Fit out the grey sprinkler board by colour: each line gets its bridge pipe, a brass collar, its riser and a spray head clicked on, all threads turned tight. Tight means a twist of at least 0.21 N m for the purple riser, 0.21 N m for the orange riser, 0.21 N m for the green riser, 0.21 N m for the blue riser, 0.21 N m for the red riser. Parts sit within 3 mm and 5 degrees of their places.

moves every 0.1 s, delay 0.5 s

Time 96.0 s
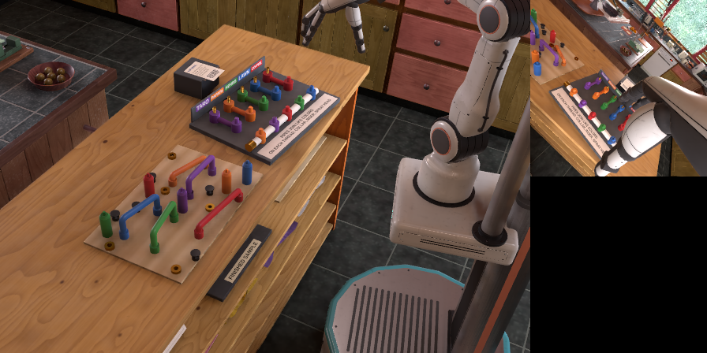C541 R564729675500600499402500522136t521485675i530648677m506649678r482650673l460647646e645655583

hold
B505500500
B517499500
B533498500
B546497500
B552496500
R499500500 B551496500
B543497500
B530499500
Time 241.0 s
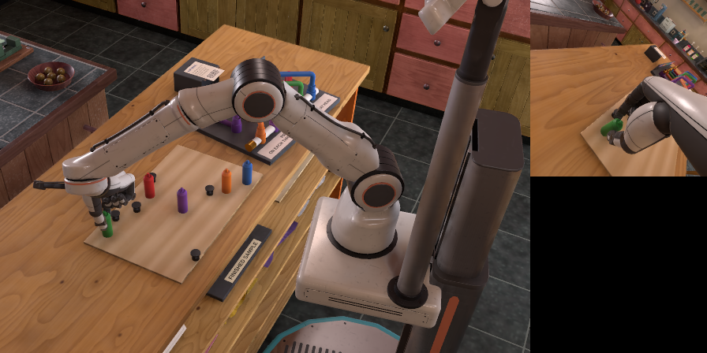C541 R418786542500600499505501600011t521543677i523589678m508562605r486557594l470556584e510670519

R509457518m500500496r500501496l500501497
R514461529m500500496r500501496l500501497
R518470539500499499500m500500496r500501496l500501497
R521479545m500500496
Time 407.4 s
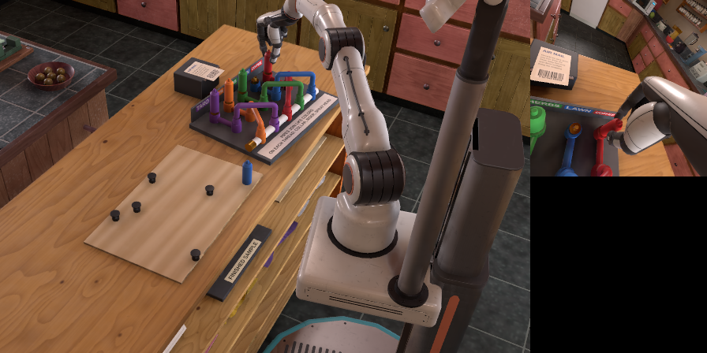C541 R517774731500600500446500584011t521542677i522588679m509562605r486557594l470555584e561694606

R499498498501515500500m500500496r500500496
R499498499500516500500t507545481m500500496r500501496l501501497
R500498499500516500500m500500496r500501496l500501497
R501498499501516499500t511545481m500500496r500501496l500501497
R501498499501516499500m500500496r500501496l500501497
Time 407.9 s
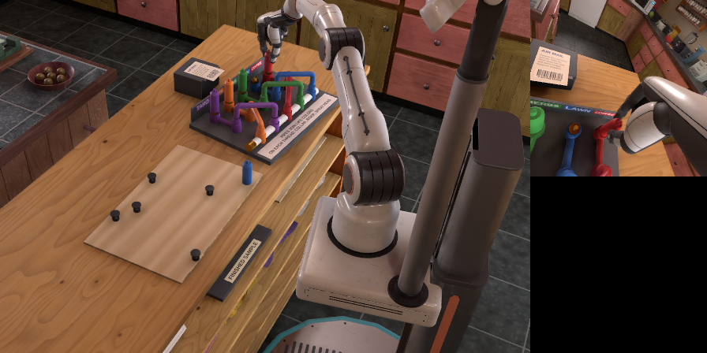C541 R517774731499600500450500587008t521545676i522586678m509562600r486557589l470556580e560692605

R501498499500516499500t514545481m500501496r500501497l500501497
R501498499500517499500
R501498499500517499500t517545481i508457479m500502498r499502498l500501499
R501498498500513499500
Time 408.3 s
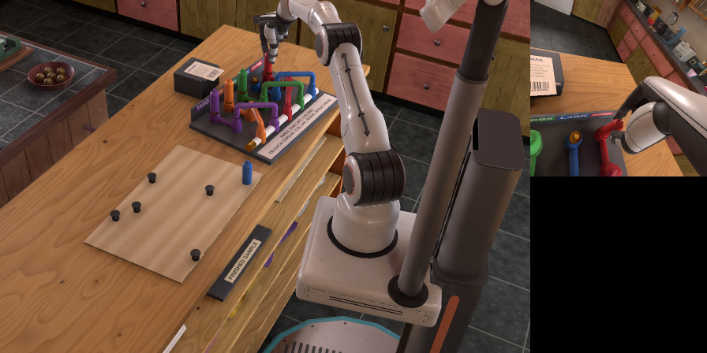C541 R516774731499600500472500596008t515545676i523586678m509562595r486558584l470558576e557689602

R502498498500509499500t520545480m500501499r499502499
R502497498501507499500
R502497498501507499500
R501498499500499500500t521545480r500501499
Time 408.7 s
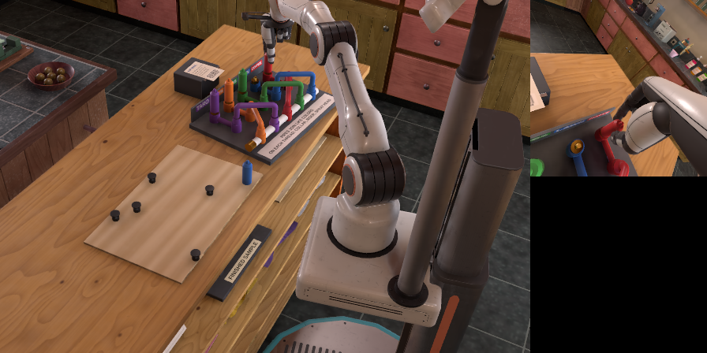C541 R516774731499600500496500600008t512545676i523585678m510563590r486559581l469559573e553689602

hold
Rt522546480i507459480
hold
hold
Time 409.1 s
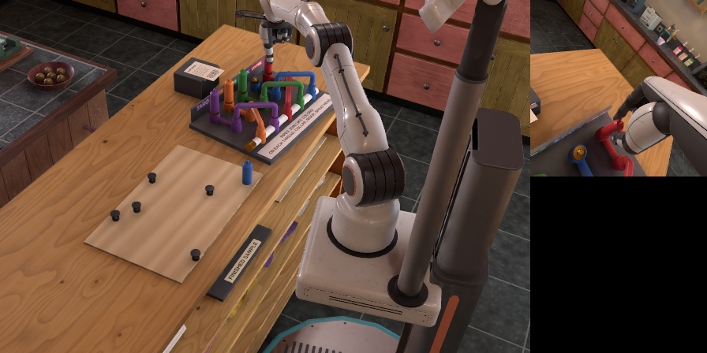C541 R516774731499600500509500600008t512545676i523585678m510564589r485561580l469560572e552689601

Rt518537486i504465485
R500497498t507515497i501486496
Rt499500500i499500500
R499495499t498499500i498501500
R500486498t500498499i499501499
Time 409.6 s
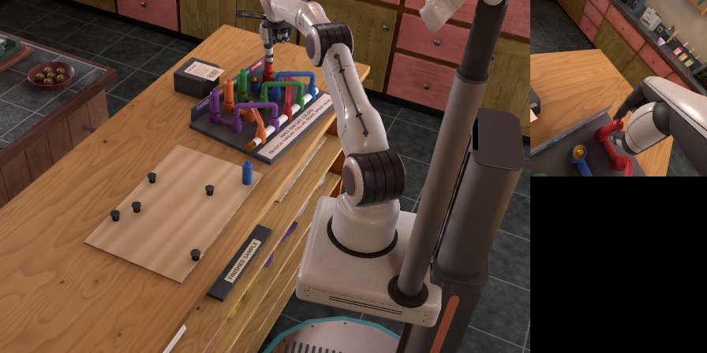C541 R516774731499600500506500600008t514545676i524585678m510564589r486561579l469560572e552689601

R501475495t501498499i499502499
R500468483500501500500t501496499i498504499m500499502r500499501l500499501
R499469469t504493501i498509500m500499507r500496504l501497504
R498475458500502500500t506495501m500497511r500497509l502496506
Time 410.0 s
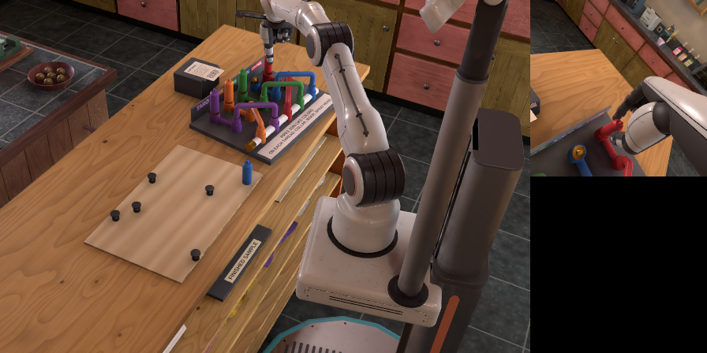C541 R516774731499600500507500600012t513543676i525587679m510564589r486561579l469560572e552689601

R499485450t506497501i499505500m500496507r500500507l501498507
R498494446499501499500t504500500i499501500m499498506r500499504
R498499446498502499500t502500500m499500503r500500503l500500502
R498503446m500500503r500500503l501500502
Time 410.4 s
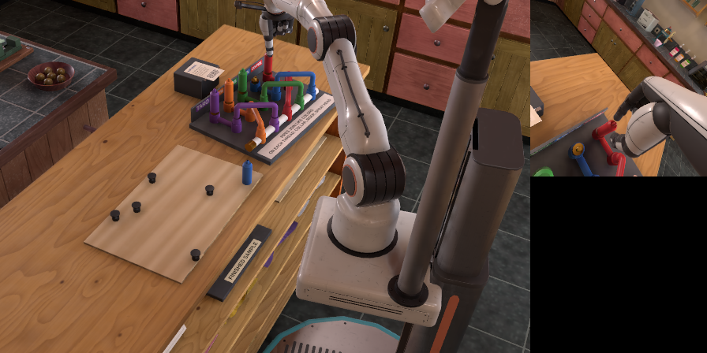C541 R516764727499600501508499600016t514540675i523590678m510564590r486560580l468559573e553683598

R498505445498501499500m500501503r500500503l501500502
R498504446498501499500r500500503l501500502
R498504446498502500500m500501502l500500502
R498505446499502500500m500501502r500499502l500500502
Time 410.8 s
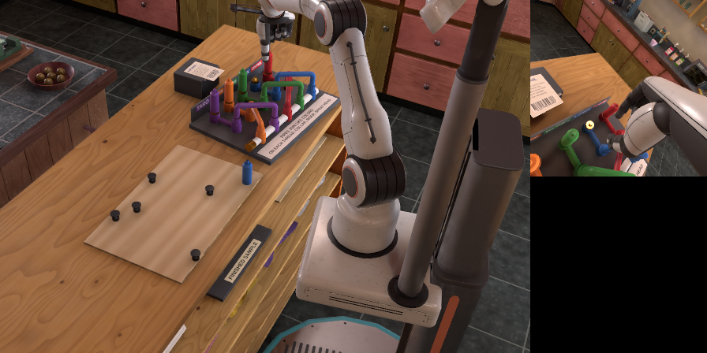C541 R514758703499600501511499599021t521536676i522597678m509560601r486557589l469556580e555661579

R498505446499502499500
R498505445l501500501
R498505445498501499500
R498505447498502500500
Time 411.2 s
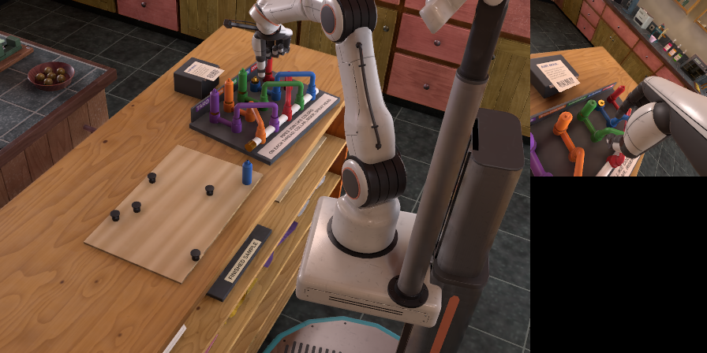C541 R512760683499600501512499599022t521536676i522597678m509561604r486558592l470556583e556653567

R498505447498502500500
R498505445
R497505447498501499500
R498506447498502499500
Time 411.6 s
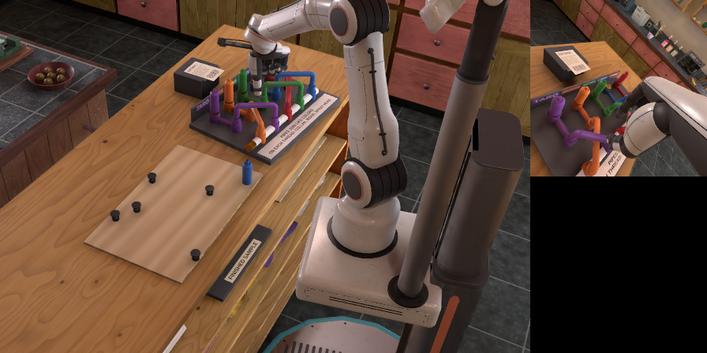C541 R510762660499600502515498599022t521536676i522597678m509561605r486557594l470556585e559646553

R498506447
R498507447498501500500
R498510447498501500500
R498515451498502499500
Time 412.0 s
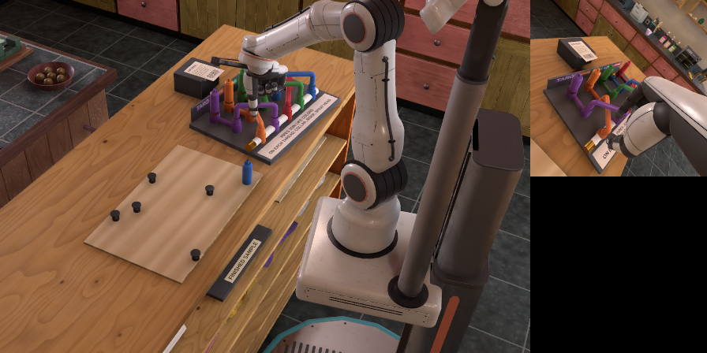C541 R508763634499600502518498598022t521536676i522597678m509561605r486557594l470556585e566641538

R498520457
R498521472497501500500
R500518486
R501512494
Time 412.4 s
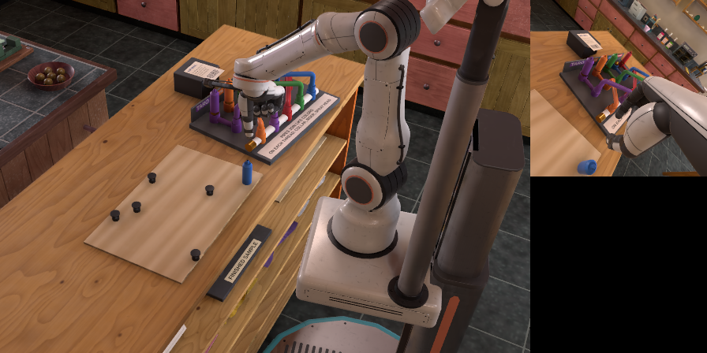C541 R507766612499600502520498598022t521536676i522597678m509561605r486557594l470556585e571640529

hold
R500500500
hold
hold
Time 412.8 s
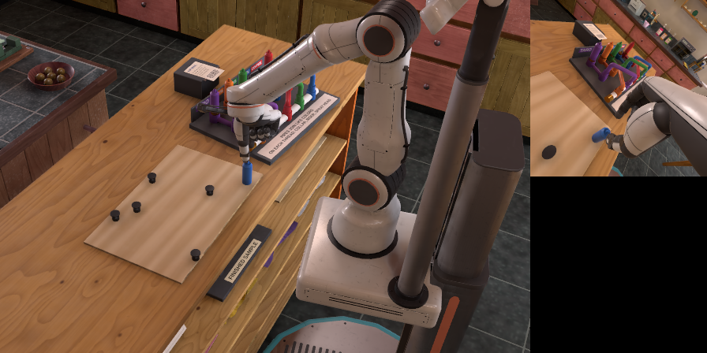C541 R505773599500600501522499598022t521536676i522597678m509561605r486557594l470556585e570640529

hold
R500500501
R501501502
hold
